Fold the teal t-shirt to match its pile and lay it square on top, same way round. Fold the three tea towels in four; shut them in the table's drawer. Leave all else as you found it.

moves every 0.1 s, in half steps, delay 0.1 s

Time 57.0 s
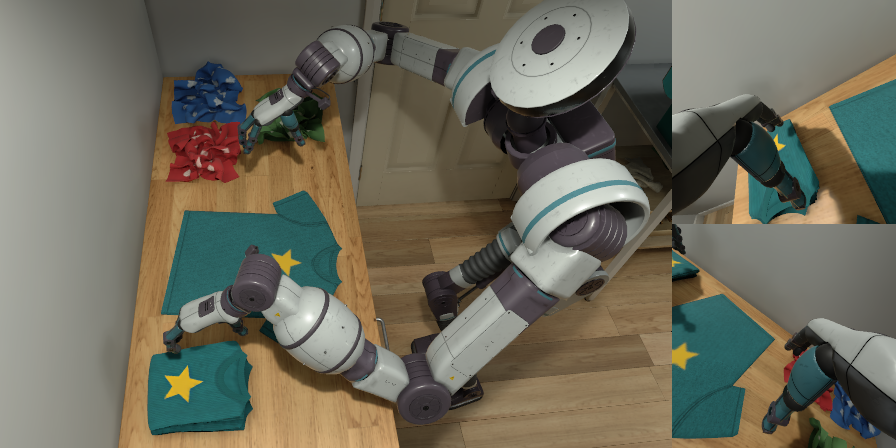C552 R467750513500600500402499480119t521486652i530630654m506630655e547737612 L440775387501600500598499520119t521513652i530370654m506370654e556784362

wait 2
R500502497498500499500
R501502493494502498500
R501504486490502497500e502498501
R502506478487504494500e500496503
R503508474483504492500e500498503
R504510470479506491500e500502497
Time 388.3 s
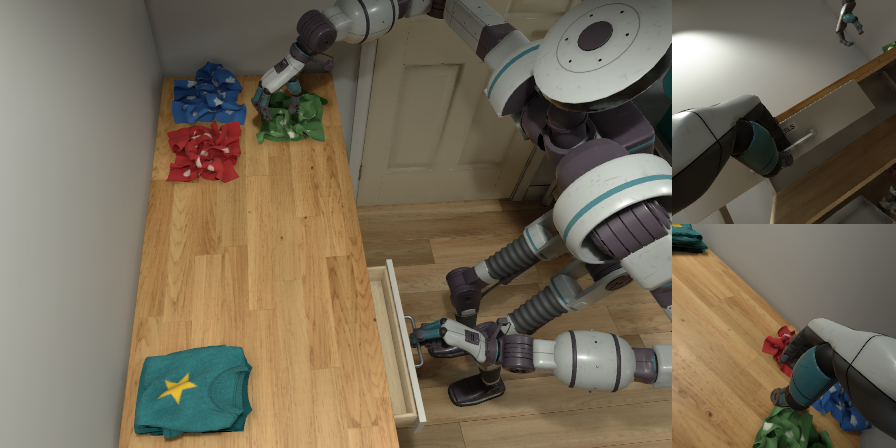C552 R467758554500600500407500463049t522523653i530593655m506593655e585706631 L568825411424564511564577491003t522456652i528430654m506434653e730776378

L555500511
L558500511
L558500511
L545498511
L525498507
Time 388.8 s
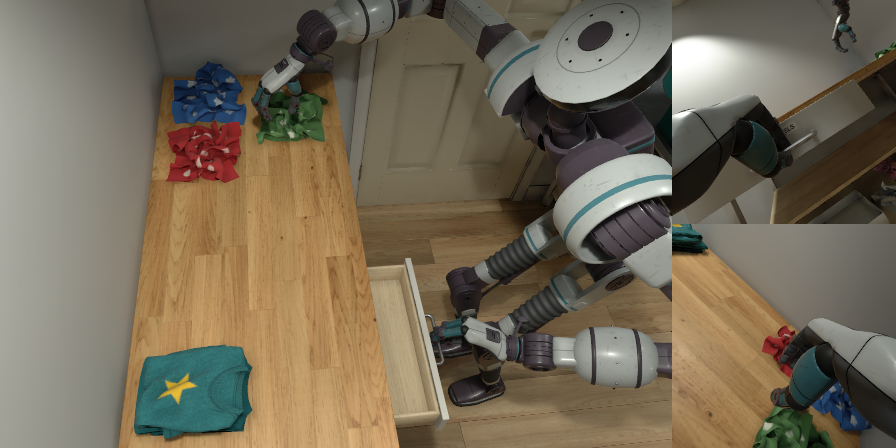C552 R467758554500600500407500463049t522523653i530593655m506593655e585706631 L582825412424564511563577491003t522455652i528430654m506434653e739765378

hold
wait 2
L503500505
L508500506
L513500506
L516498505
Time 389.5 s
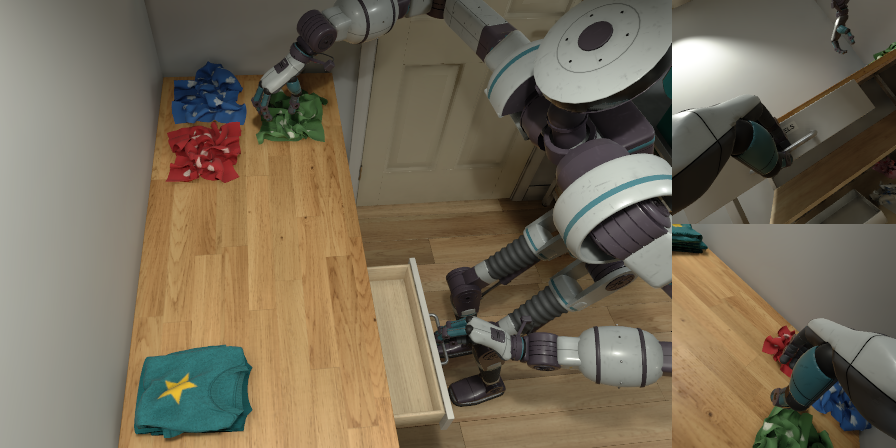C552 R467758554500600500407500463049t522523653i530593655m506593655e585706631 L584825413424564511563577491003t522455652i528430654m506434653e740763377

L515498507
L513500506
L515500504
L516500505
L516500505
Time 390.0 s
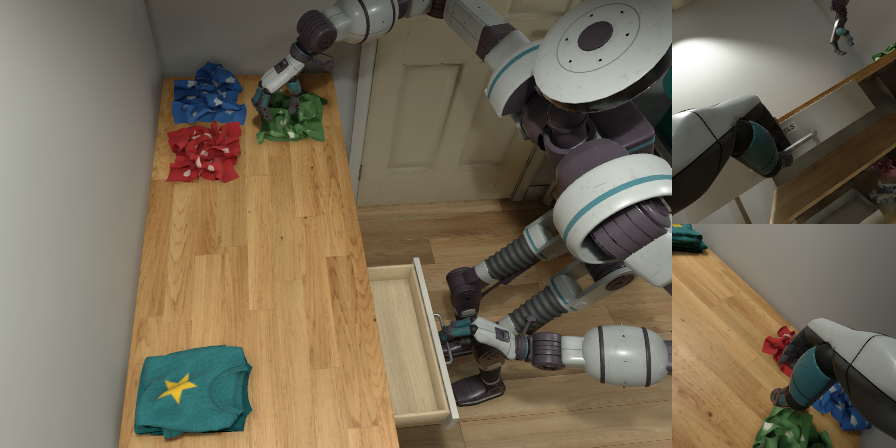C552 R467758554500600500407500463049t522523653i530593655m506593655e585706631 L587825413424564511563577491003t522455652i528430654m506434653e742760377

L516500505
L515500504
L515500504
L515500504
L516500505
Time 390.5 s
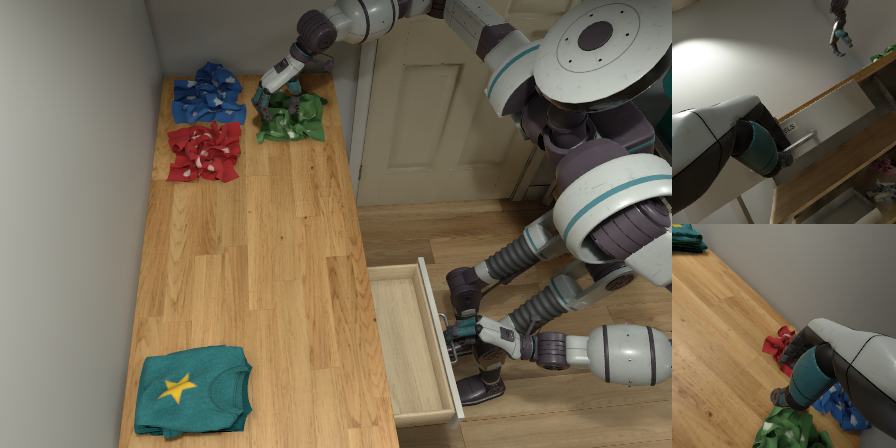C552 R467758554500600500407500463049t522523653i530593655m506593655e585706631 L590825413424564511563577491003t522455652i528430654m506434653e744757377

L516500505
L515500504
L515500504
L515500504
L516500505
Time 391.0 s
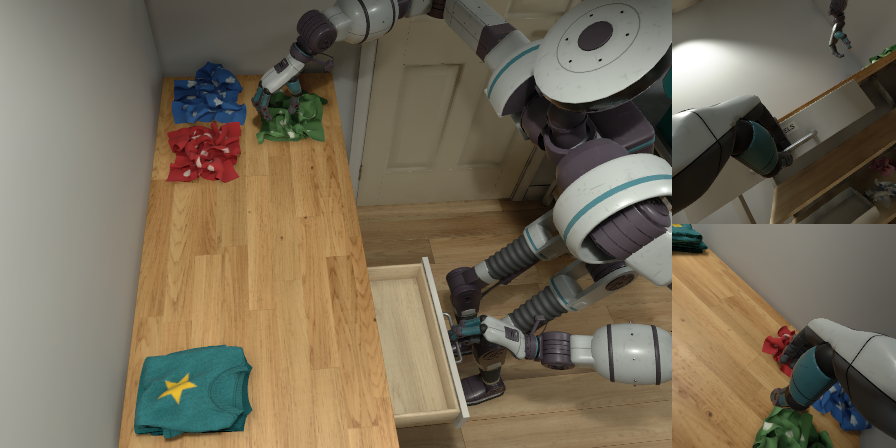C552 R467758554500600500407500463049t522523653i530593655m506593655e585706631 L593825414424564511563577491003t522455652i528430654m506434653e745755377

L515500504
L515500504
L515500504
L516500505
L516500505
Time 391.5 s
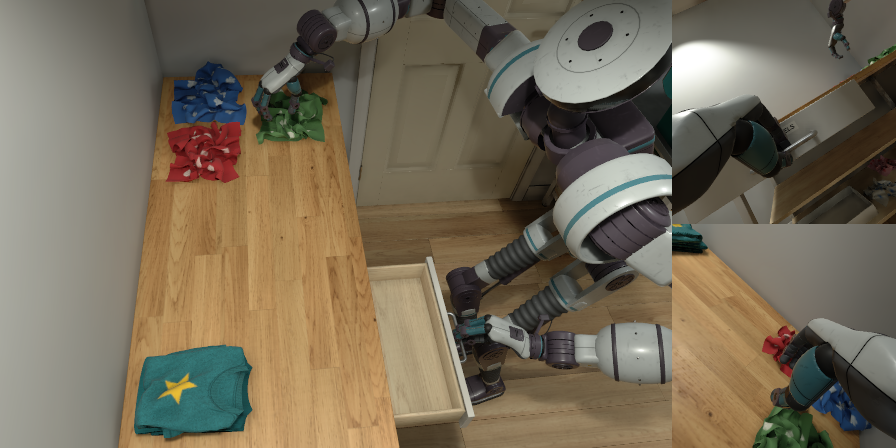C552 R467758554500600500407500463049t522523653i530593655m506593655e585706631 L596825414424564511563577491003t522455652i528430654m506434653e746752377

L516500505
L515500504
L515500504
L515500504
L517500504
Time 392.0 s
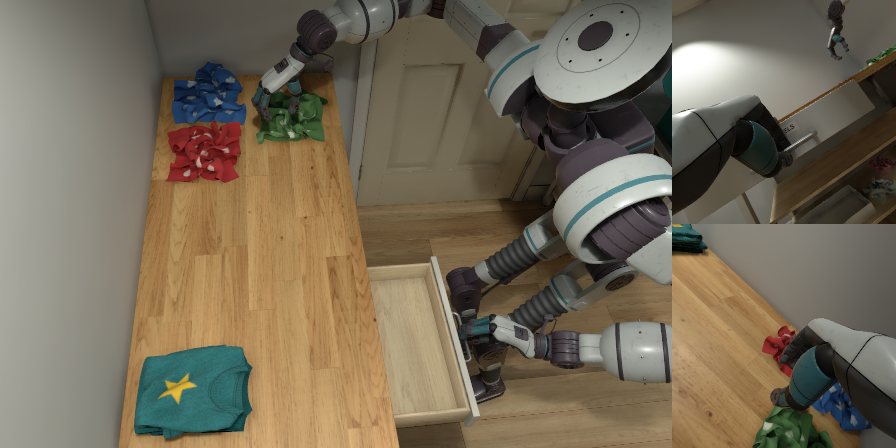C552 R467758554500600500407500463049t522523653i530593655m506593655e585706631 L599825414424564511563577491003t522455652i528430654m506434653e748750377

L517500504
L516500503
L515500504
L515500504
L516500503
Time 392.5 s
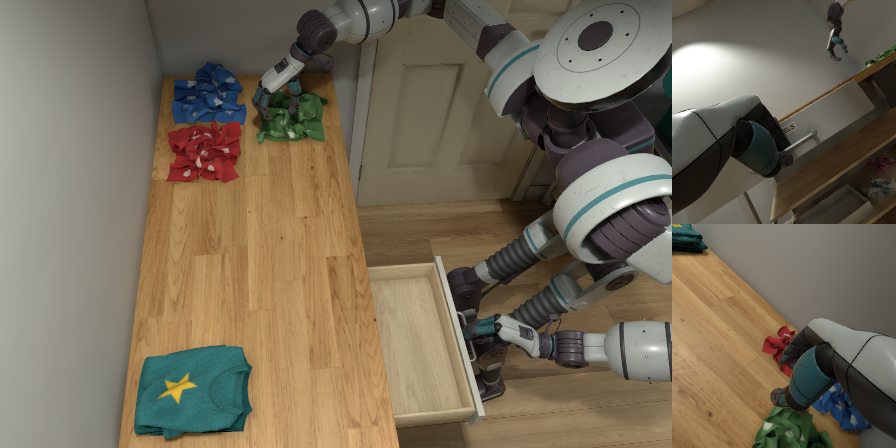C552 R467758554500600500407500463049t522523653i530593655m506593655e585706631 L602825415424564511563577491003t522455652i528430654m506434653e749747376

L516500503
L516500503
L516500503
L516500503
L516500503
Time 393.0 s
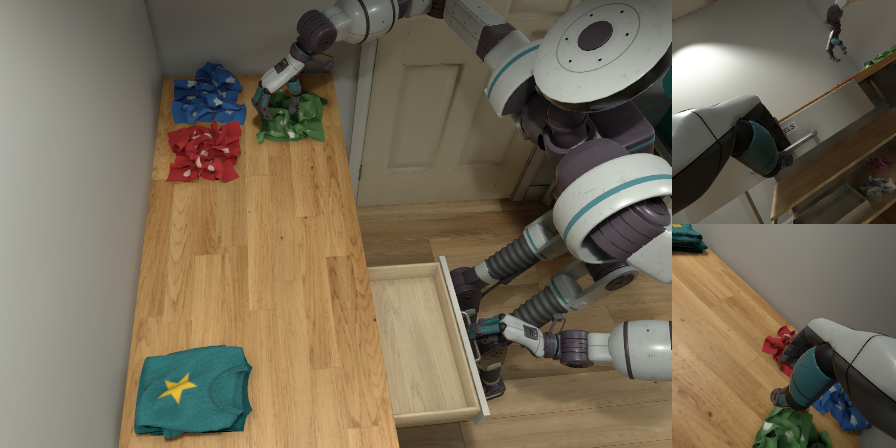C552 R467758554500600500407500463049t522523653i530593655m506593655e585706631 L606825415424564511564577491003t522455652i528430654m506434653e750745376

L516500503
L516500503
L516500503
L516500503
L516500503
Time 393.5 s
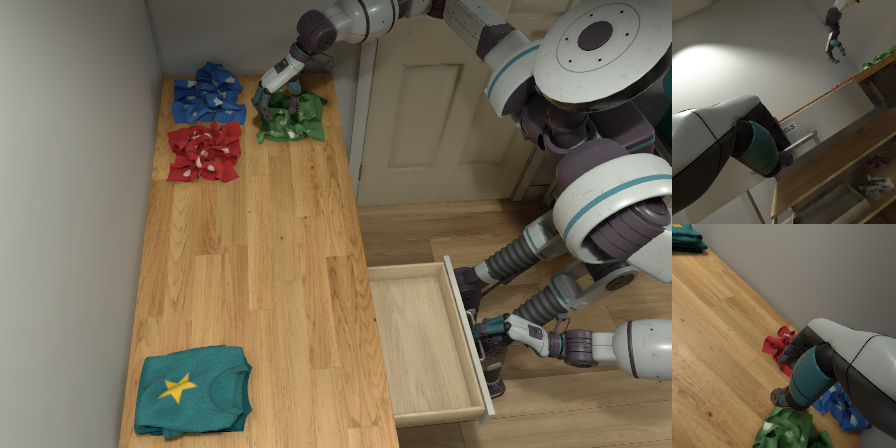C552 R467758554500600500407500463049t522523653i530593655m506593655e585706631 L608825416424564511563577491003t522455652i528430654m506434653e751742376

L516500503
L516500503
L516500503
L516500503
L516500503
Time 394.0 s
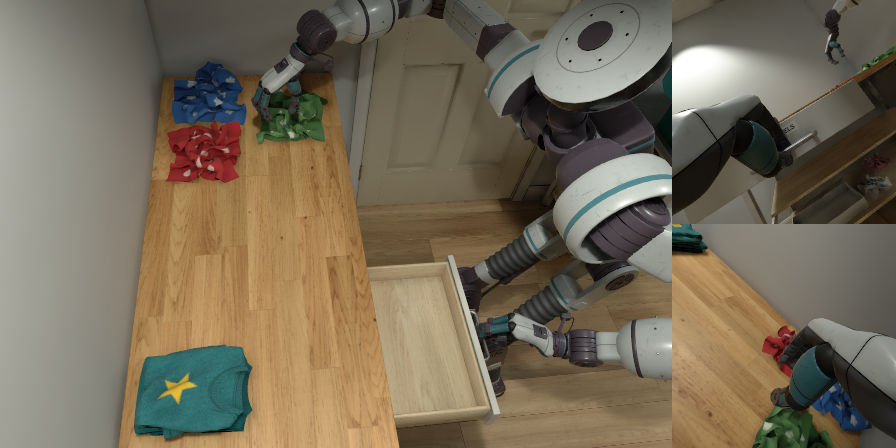C552 R467758554500600500407500463049t522523653i530593655m506593655e585706631 L612825416424564511563577491003t522455652i528430655m506434653e752740376

L516500503
L516500503
L516500503
L516500503
L516500503
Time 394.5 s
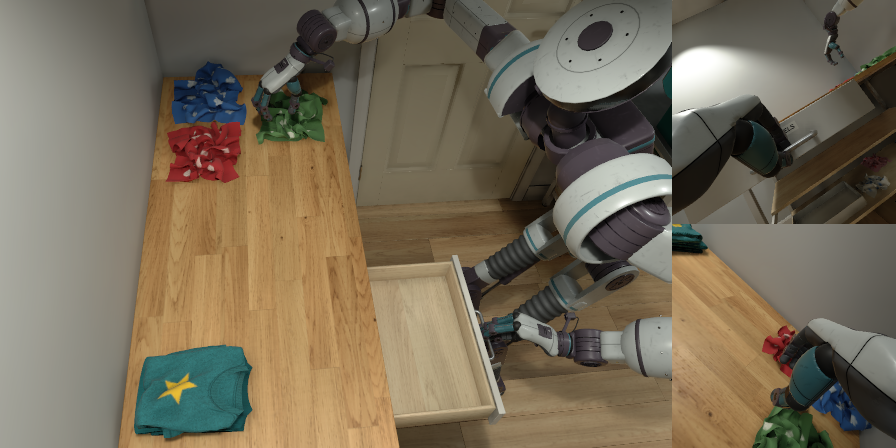C552 R467758554500600500407500463049t522523653i530593655m506593655e585706631 L615825416424564511563577491003t522455652i528430655m506434653e753738376

L516500503
L514500501
L513500500
hold
hold
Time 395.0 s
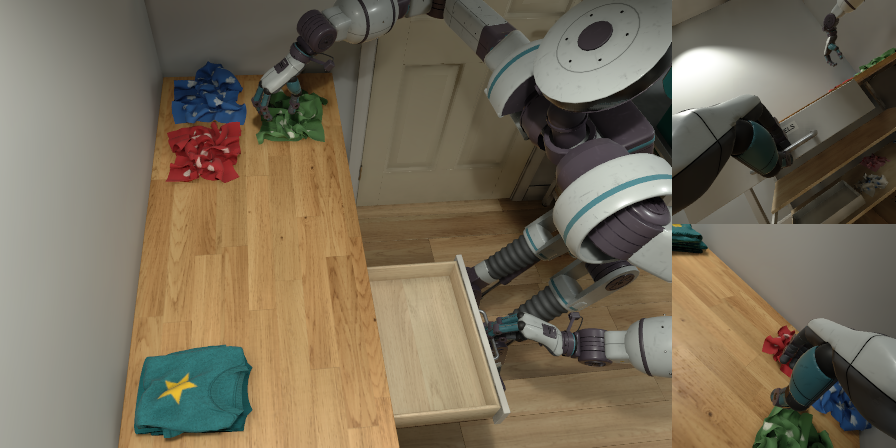C552 R467758554500600500407500463049t522523653i530593655m506593655e585706631 L618825417424564511563577491003t522455652i528430655m506434653e754736376

hold
L500500500500500500500
hold
hold
hold
L500500500500500500500
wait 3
Lt502478492i501517494m500506497
L503500500t500493498i500505498m500502499
L504500501498502499500t500501500i499500500m500499500
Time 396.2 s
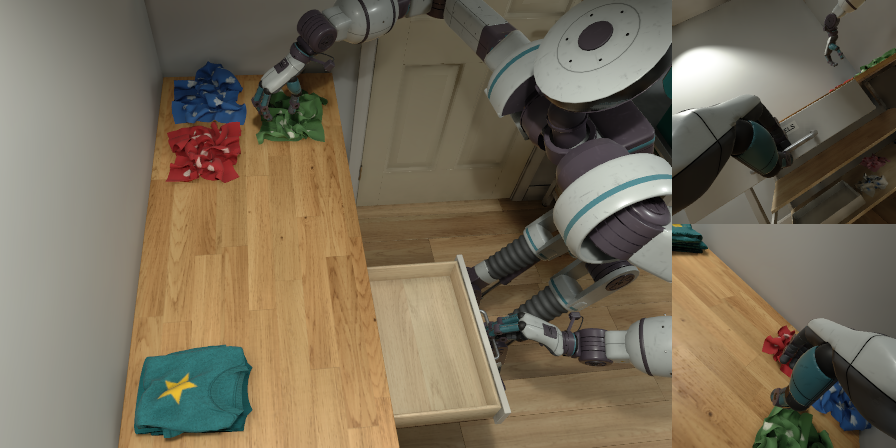C552 R468758554500600500407500463049t522523653i530593655m506593655e585706631 L618825417424564511563577492003t523456652i529430655m506434653e754736376

L504500501i499500500
L504500501t500501500i500500499
Li500500499m500500499
Lt500503500i500498499m500497499
Lt500507500i501493499m500490499
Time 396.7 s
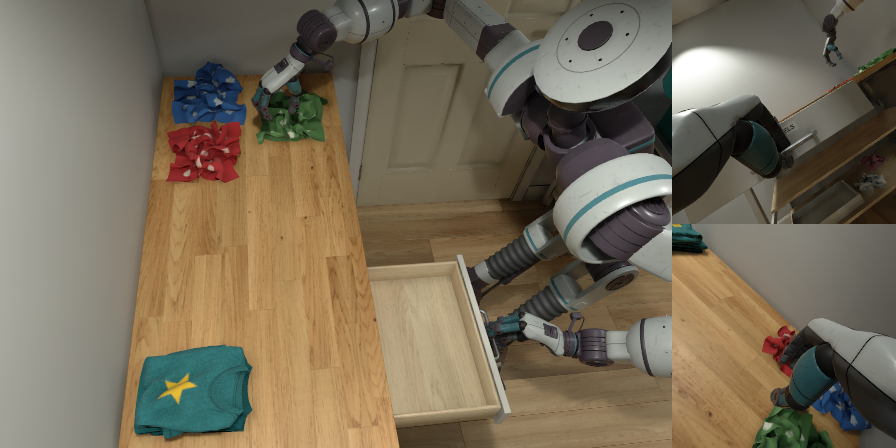C552 R468758554500600500407500463049t522523653i530593655m506593655e585706631 L618824417424564511564577491008t522457653i528427655m506431654e754735375

Lt499510500i502489499m500486499
Li502490500m500488501
Li501495501m500494502
Lt500501501i500500501
hold
Li500501500
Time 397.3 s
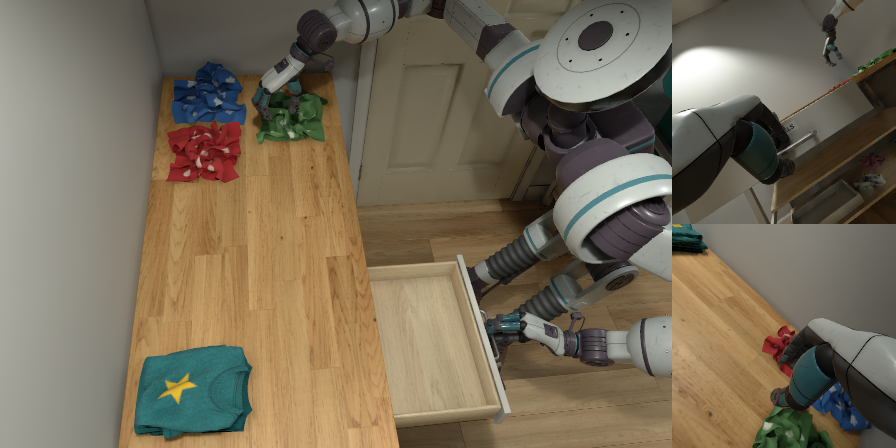C552 R468758554500600500407500463049t522523653i530593655m506593655e585706631 L619825417424564511564576491031t521468653i530416655m506416655e754735375

hold
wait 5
L513490497
L524478496499500502500
L531472494
L528472494
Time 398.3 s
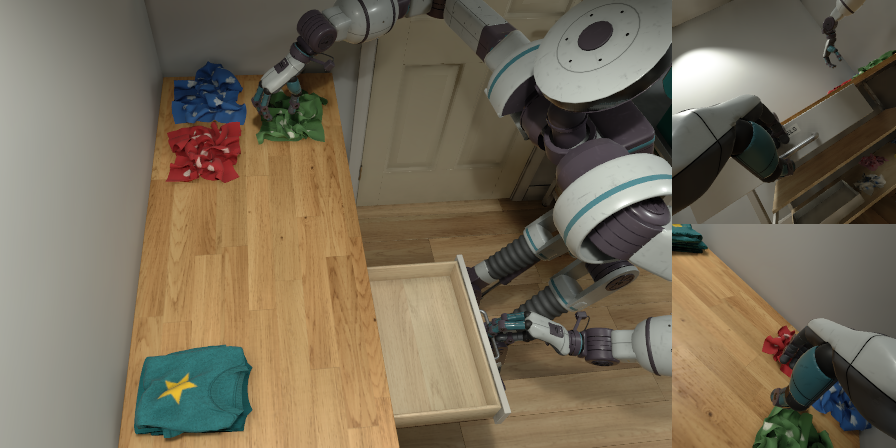C552 R468758554500600500407500463049t522523653i530593655m506593655e585706631 L622822416424564511563577490030t521467654i530417655m506416655e755731375

L518468494502512504500
L508462493502526507500
L499458492504536508500
L498458490504538508500
L498458493504538508500
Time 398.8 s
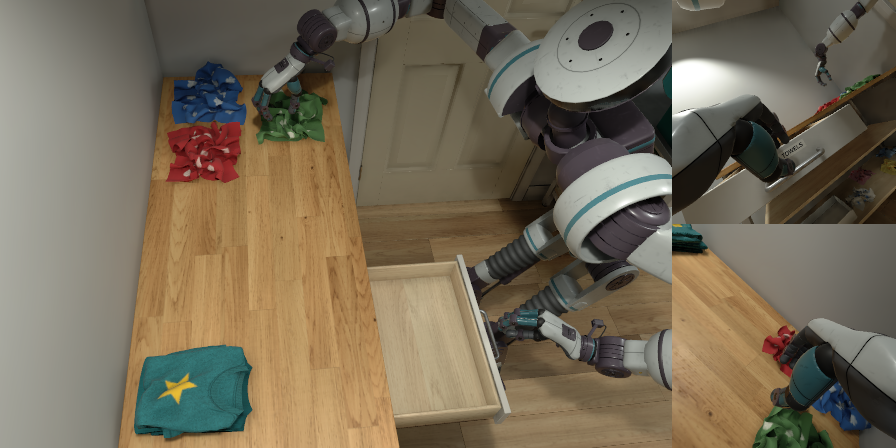C552 R468758554500600500407500463049t522523653i530593655m506593655e585706631 L625812415425561526557579481030t521467654i530417655m506416655e750721358

L499460494502534507500
L498474499501522506500
L500490500
hold
hold
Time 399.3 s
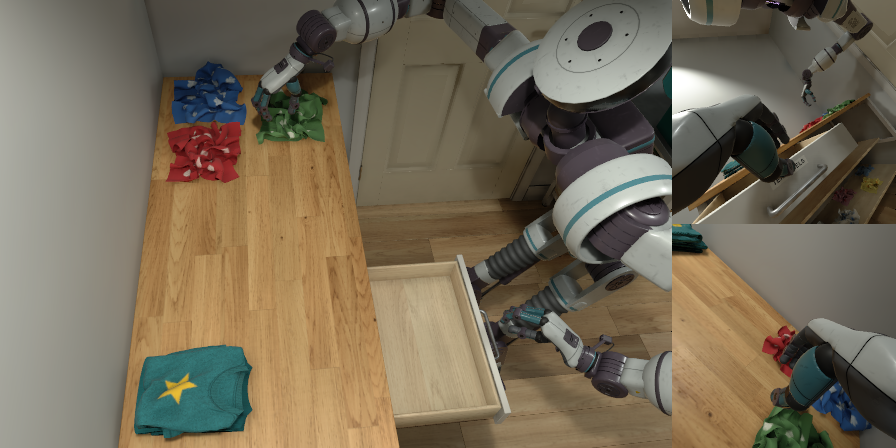C552 R467758554500600500407500463049t522523653i530593655m506593655e585706631 L625805415429557541549582471030t521467654i530417655m506416655e736715336

L459490500500510500500t500501500i500499500m500499500
L418480500500522500500t500504500i500496500m500496500
L392474500500528500500
L393474502501528498500e380528406
L402476503501526498500
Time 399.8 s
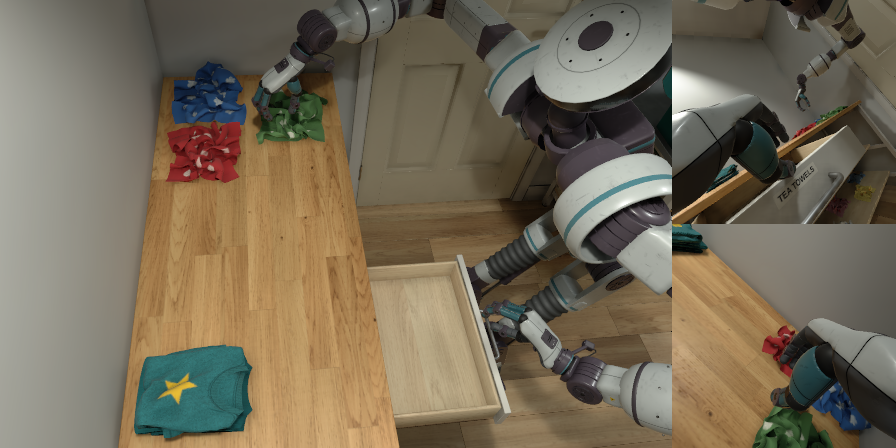C552 R468757554500600500407500463049t522523653i530593655m506593655e585706631 L612802415434557549545582465036t521470654i530414655m506413655e724719326

L409476504500526500500
L421478503499522502500e402518449
L433482500500518500500e422512463
L442486499500514500500
L445488502500514500500
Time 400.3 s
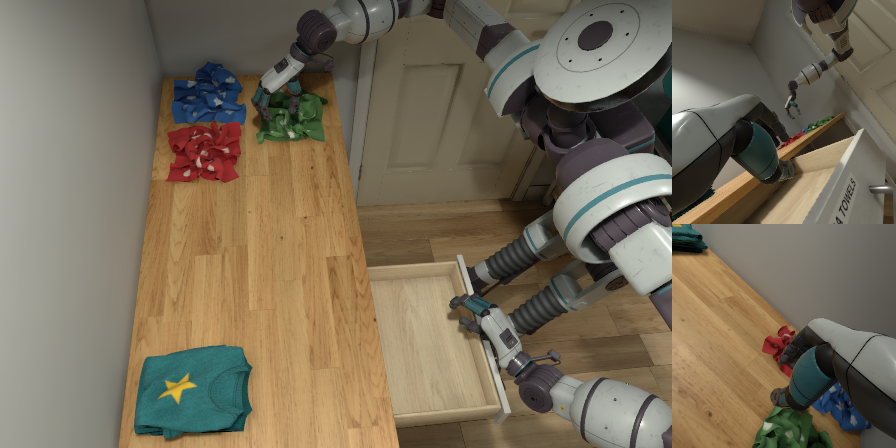C552 R467758554500600500407500463049t522523653i530593655m506593655e585706631 L589797416447557563537582456038t521471654i530413655m506412655e697724309

L450486514496510499500
L453484526493508497500
L457484535491506495500
L460486534491504495500
L465486531491502495500
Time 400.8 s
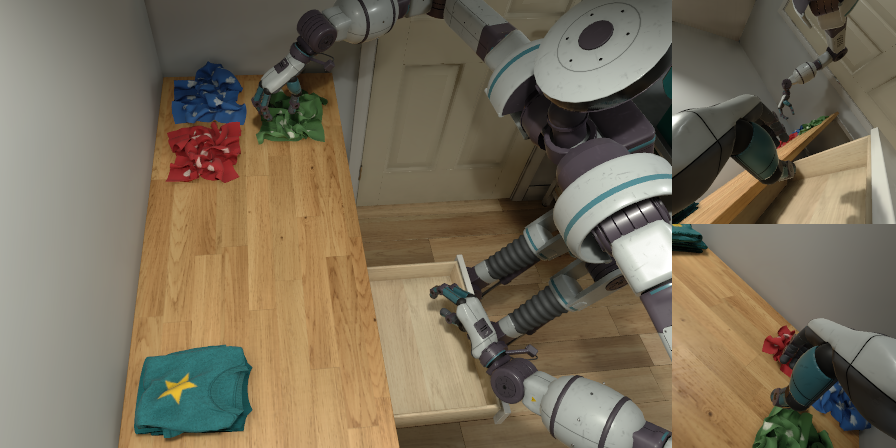C552 R468758554500600500407500463049t522523653i530593655m506593655e585706631 L577793422454561564535579449038t521471654i530413655m506412655e683729305

L466488526494504495500
L466488526494504495500
L467488525493504497500
L471488523494502498500
L474490520494502498500
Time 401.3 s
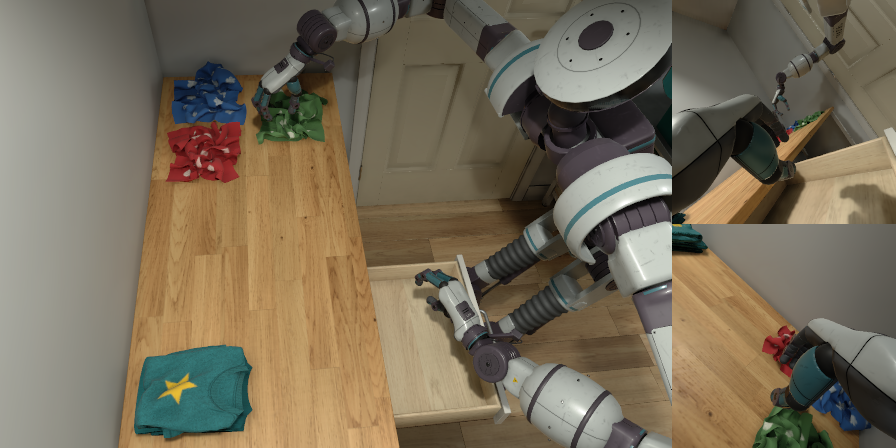C552 R467758554500600500407500463049t522523653i530593655m506593655e585706631 L568791429459567561536574443038t521471654i530413655m506412655e673734303

L475492521495504496500
L475492521495504496500
L474492520495504496500
L475490521495502496500
L474490520494502498500
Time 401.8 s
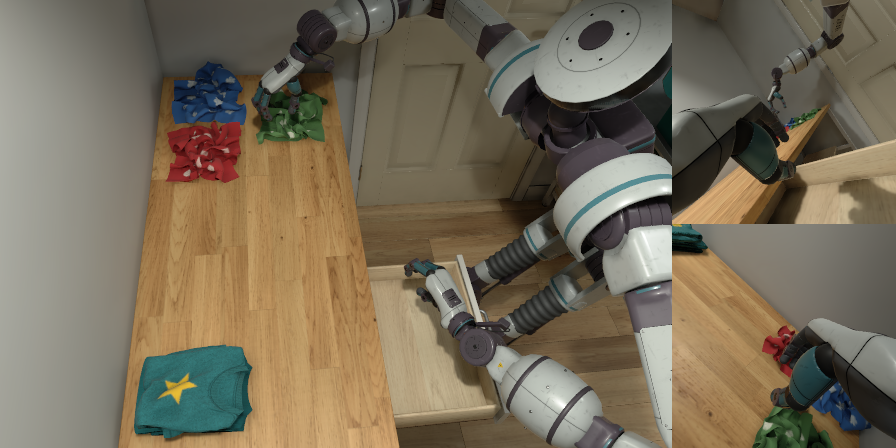C552 R468758554500600500407500463049t522523653i530593655m506593655e585706631 L562789434463571559537570439038t521471654i530413655m506412655e661736302

L477492520496502499500
L477492520497504497500
L478492518495504496500
L475490518
L475492518495502496500
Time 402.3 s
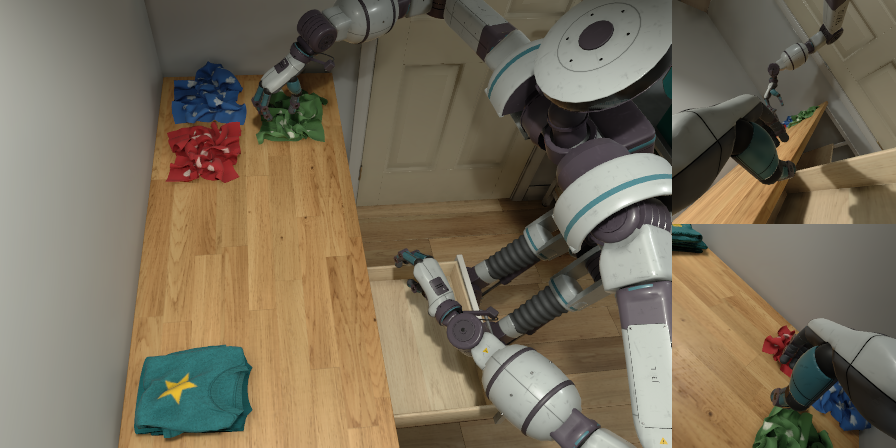C552 R468758554500600500407500463049t522523653i530593655m506593655e585706631 L556787439466574557537567435038t521471654i530413655m506412655e646734300

L475492521495502496500
L474488520494504498500
L472490521494504498500
L472490521495504496500
L472492521494502495500
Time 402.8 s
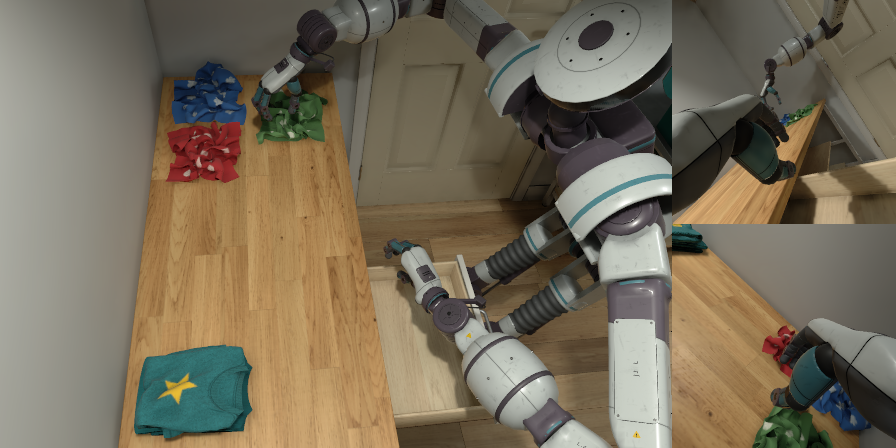C552 R468758554500600500407500463049t522523653i530593655m506593655e585706631 L549785444469578555536563431038t521471654i530413655m506412655e630729300

L469490526494504495500
L459486531491504495500e408464516
L453484539489506494500e397462523
L445482546488506493500e384452532
L433478554488508493500e367430544
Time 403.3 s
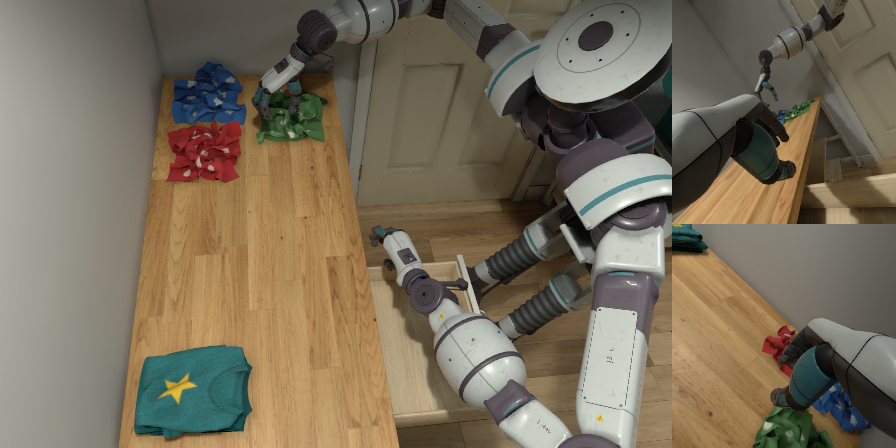C552 R468758554500600500407500463049t522523653i530593655m506593655e585706631 L540782452475583550536556426038t521471654i530413655m506412655e608721303

L436476569485508493500e357426562
L448478587483506492500
L463482601482502493500
L466482603482502493500
L466480603482502493500
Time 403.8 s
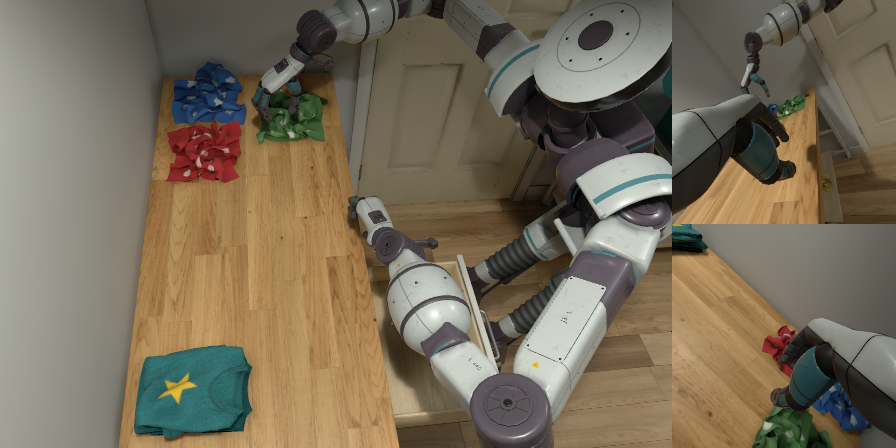C552 R467758554500600500407500463049t522523653i530593655m506593655e585706631 L527777472483590539536543417038t521471654i530413655m506412655e574706320

L467480602484502495500
L468482603484502495500e401428623
L466482603484502495500e411416633
L466480603482502493500
L466482603482502493500
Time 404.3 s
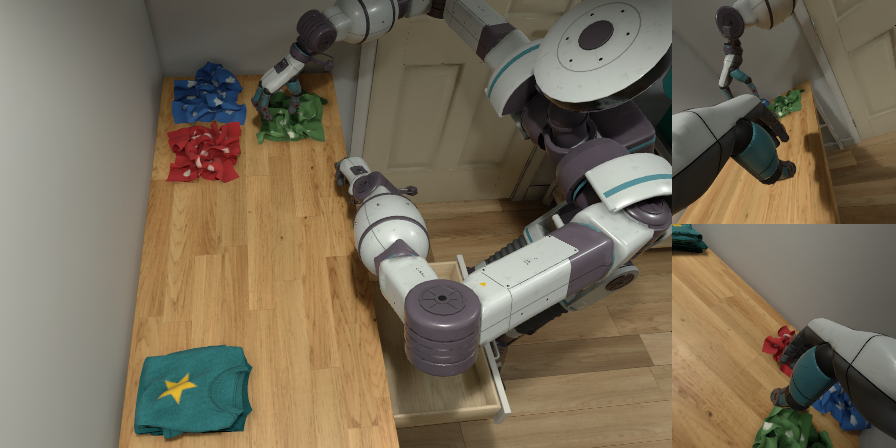C552 R467757554500600500407500463049t522523653i530593655m506593655e585706631 L518773497489596525536528411038t521471654i530413655m506412655e546688350

L466482603484502495500
L466484603484502495500e469390663
L466482603484502495500e484398664
L464482602484502495500e491434649
L464482602484502495500e483502610
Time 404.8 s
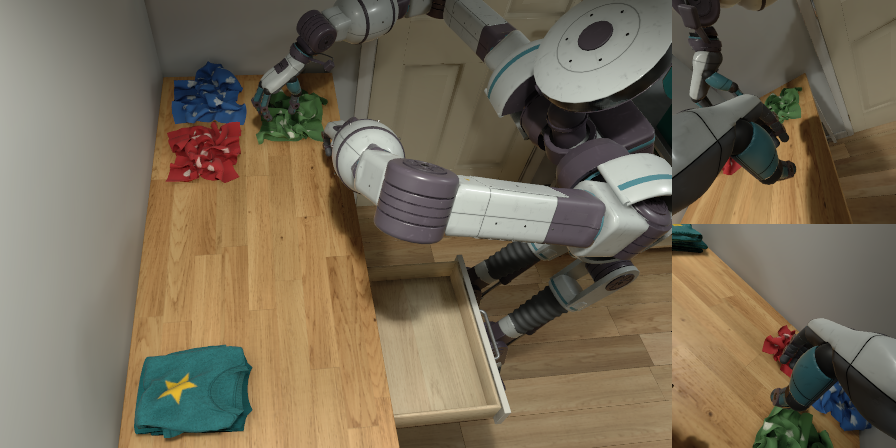C552 R468758554500600500407500463049t522523653i530593655m506593655e584706631 L509769523496599510536511407038t521471654i530413655m506412655e535661391

L464482602484502495500e472564583
L474490577487502494500e473582550
L487494538
hold
hold
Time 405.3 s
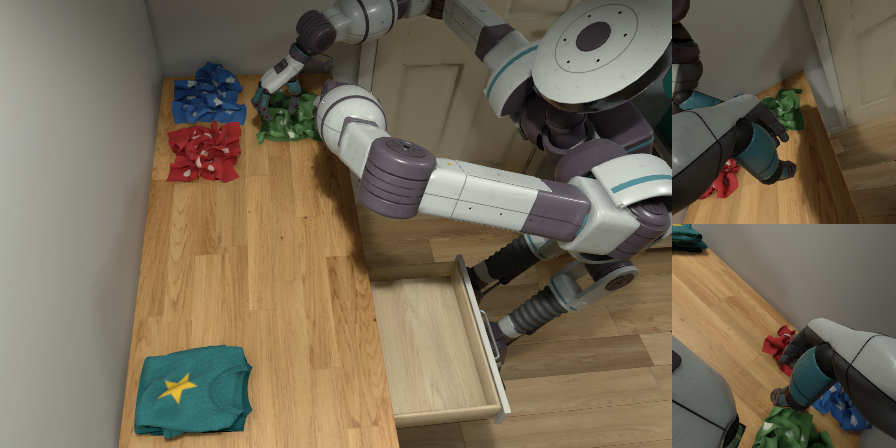C552 R467758554500600500407500463049t522523653i530593655m506593655e585706631 L503767541500600499534499406038t521471654i530413655m506412655e530670411

hold
hold
L497502500
L497502500
L497502500
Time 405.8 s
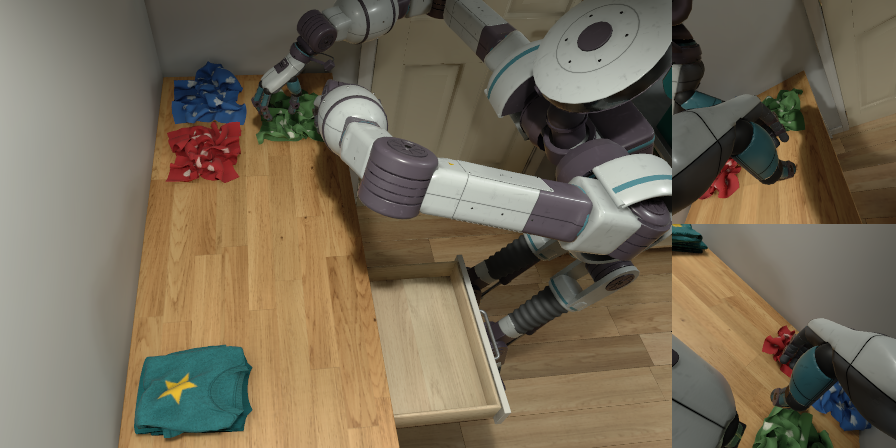C552 R467758554500600500407500463049t522523653i530593655m506593655e585706631 L503766541499600500534500406038t521471654i530413655m506412655e530669411

hold
hold
hold
R485506516500488500500t500503500i500498500m500498500 L500500500
R469512529500474500500t500506500i500495500m500495500
R459518539500468500500i500495500m500495500
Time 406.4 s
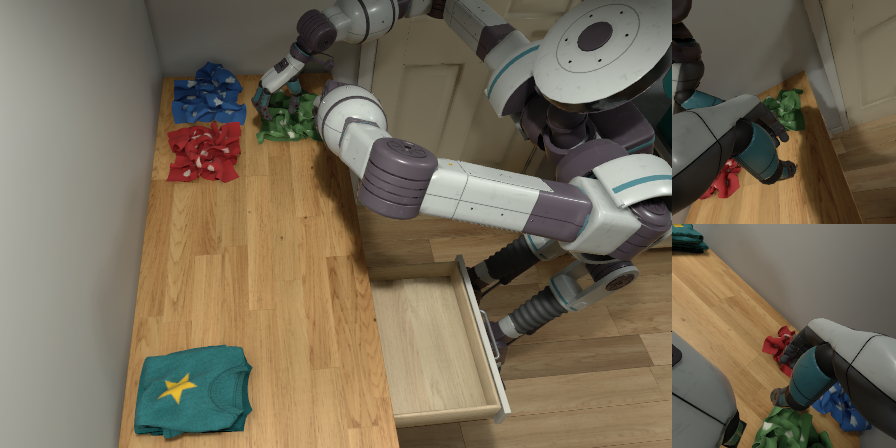C552 R467758555500600500408500460049t522523653i530593655m506593655e584706631 L503766541499600500534500406038t521471654i530413655m506412655e530670411

R459518539500466500500t500508498i500495499m500497499
R460516540500466500500t500501500i500499500m500499500
R460516537500468500500t500507499i500495499m500497499
R461516538500468500500t501514497i500490498m500495499
R461516538500468500500t500498500i500501500m500500501
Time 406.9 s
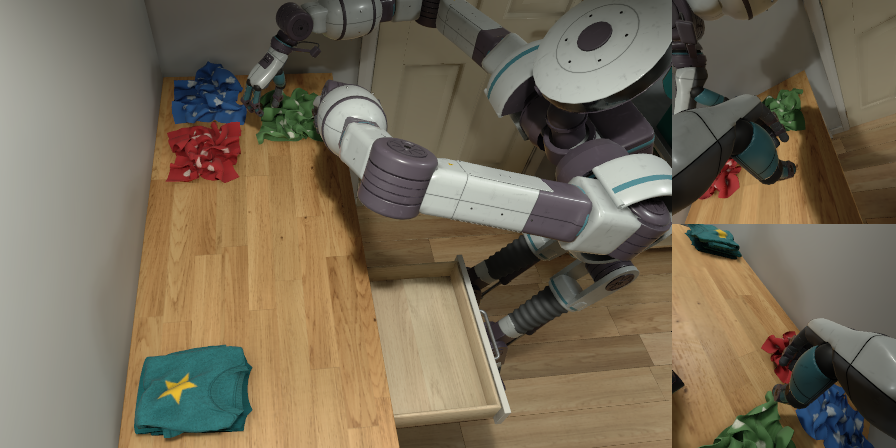C552 R458762563500600500422500438036t522531653i530587654m506588654e578713628 L503767541499600500534500406038t521471654i530413655m506412655e530669411

R460516537500468500500m500502501
R460516537500468500500
R460516537501466498500
R464516535501468498500e446524462
R477510522503480500500
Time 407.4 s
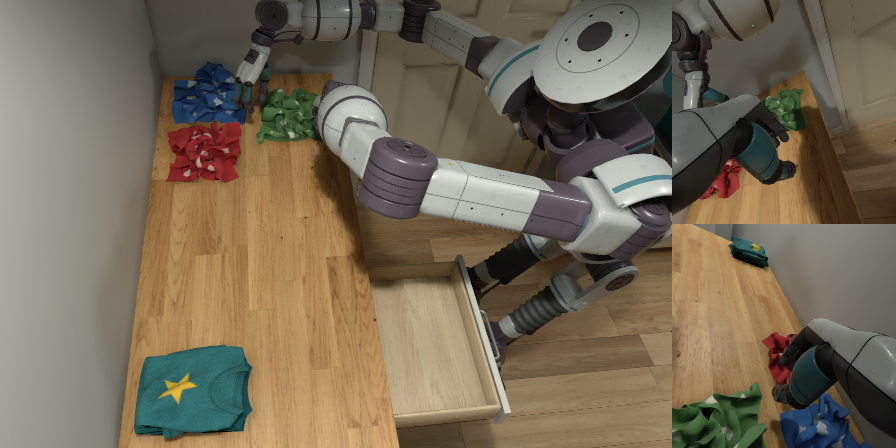C552 R447766574500600499445499416037t522530653i530587654m506587655e567723620 L503766541499600500534500406038t521471654i530413655m506412655e530669411

R491504508
R500500500502500501500
hold
hold
R504512495500492500500t500501501m500498500 L494514526500504500500m500501500e487550513
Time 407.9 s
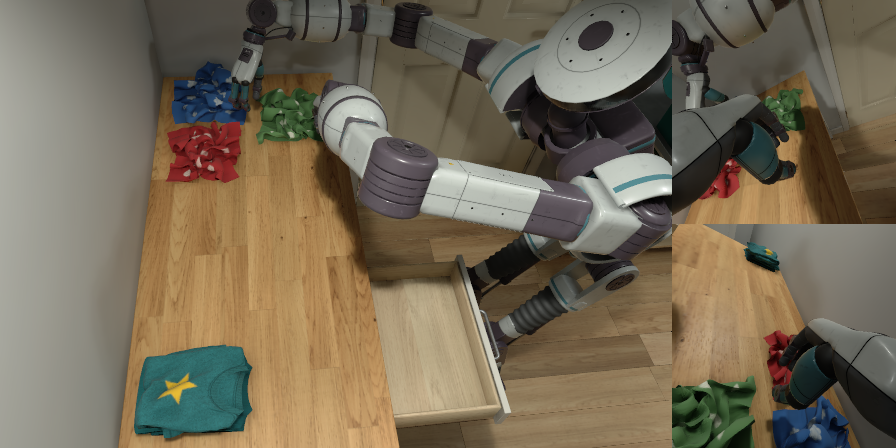C552 R444767577500600500453500412037t522529653i530587654m506587655e562725617 L503766541499600500534500406038t521471654i530413655m506412655e530669411

R509524489500484500500t500500501i500501500m500499499 L489528555500508500500e480600528
R511532486501480498500t500509498i500495499m500497499 L488540570500510497500e480626541
R510530488501480498500t500502500i500500501m500499500 L484536571500510500500e489618545
R511528486500482500500t500501500i500500501m500501501 L488534570500510500500e497616552
R515530484498482499500t501509498i500496499m500498499 L490534569502510501500e504616559
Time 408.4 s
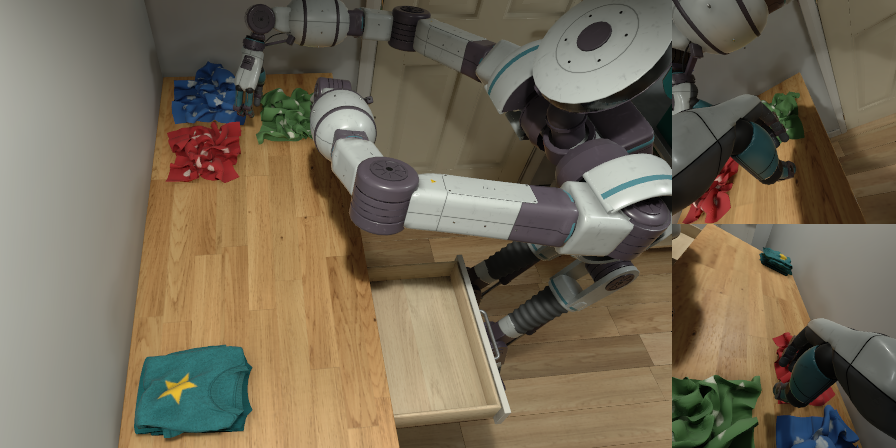C552 R445773574500600501464500407030t522534652i530585654m506585654e561727616 L501773553501600500528500404038t521471654i530413655m506413655e527691418

R514528486498480499500t500499500i500498500m500499500 L488534570502510501500e511612563
R513530487500480500500 L486534571500510503500e518600571
R511532486500480500500 L488536570499508502500e520572578
R511530486500482500500 L489536568499508502500
R509530489500486500500 L491536549502506501500e520542558
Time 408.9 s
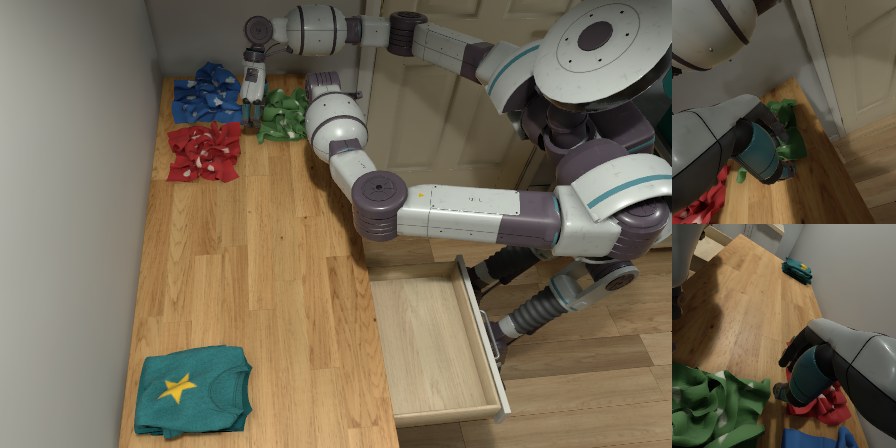C552 R449780571500600500481500402031t521533653i530585655m506585654e560730614 L498781571501600500520499402038t521471654i530413655m506413655e530717435

R507532495501492498500 L495536529e519550533
R505536497500494497500 L496536515e514542521
R504538495 L497536513
R501536498500498500500 L498536509
R500534500 L499534504
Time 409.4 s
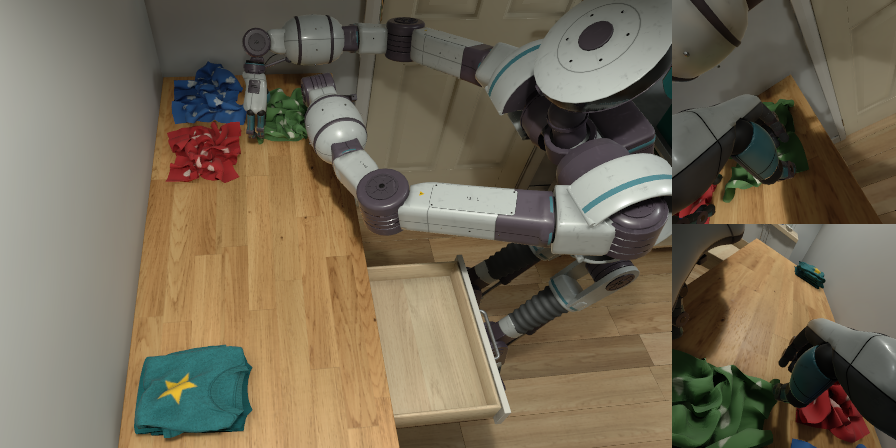C552 R451789569501600500489500401032t521532653i530585655m506585654e558734612 L496790579501600500517500401038t521471654i530413655m506413655e534727445

R500532500 L500534500
R500530500 L498530499
R500520500 L500520500
L500506500
hold
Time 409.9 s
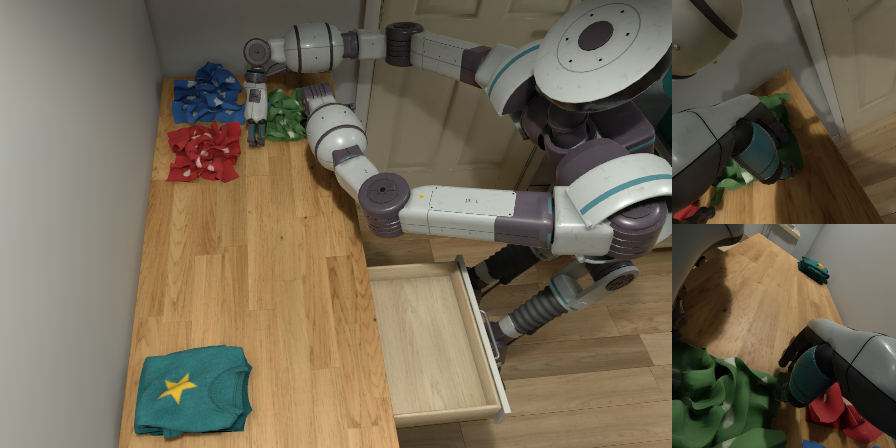C552 R451797569501600500489500401032t521532653i530585655m506585654e558737611 L496798580501600500517500401038t521471654i530413655m506413655e536732447

hold
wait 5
R500500500
R500502500 L500502500
R500506500 L500504500
R500506500 L500506500
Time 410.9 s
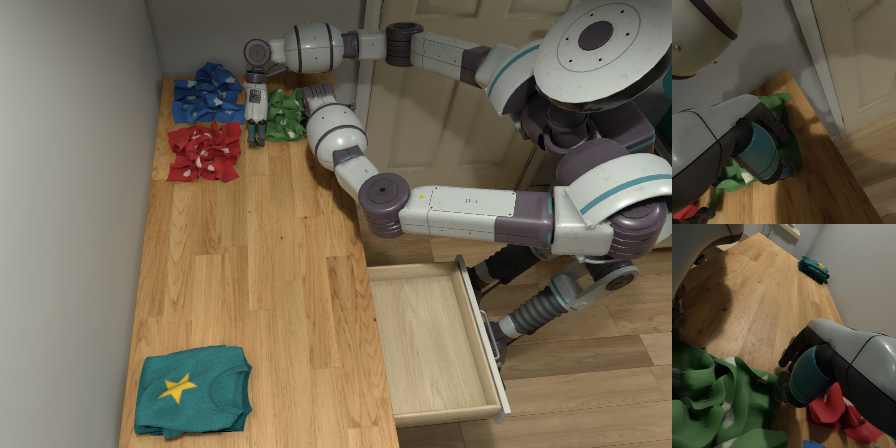C552 R451797569500600500489500401032t521532653i530585655m506585654e558737611 L496798580500600500517500402038t521471654i530413655m506413655e536732447

R500506500 L500506500
R500506500 L500506500
R500506500
R500506500 L500504500
L500504500
